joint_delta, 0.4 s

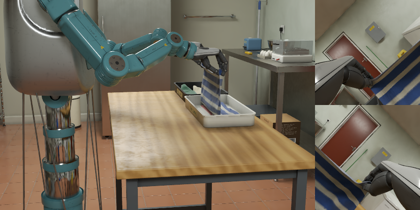R joints 35 18 -37 93 -8 -54 44, 623 -139 199, 51 3 -86, 86 3 51, 0, tips 15 44 123, 20 53 126, 4 50 124. L joints 33 18 -35 94 -9 -54 42, 620 146 200, 52 -2 -86, -86 2 -52, 0, tips 13 -42 125, 21 -51 126, 5 -51 125. Torso joints 458. Base. Camera 182 -1776 437, 12 97 -21, 99 -12 -1

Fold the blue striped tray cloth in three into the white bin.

R522480498424502543499500t503521490i499481491m500494497 L521483498425498546501500t506470486i498521491m500509495
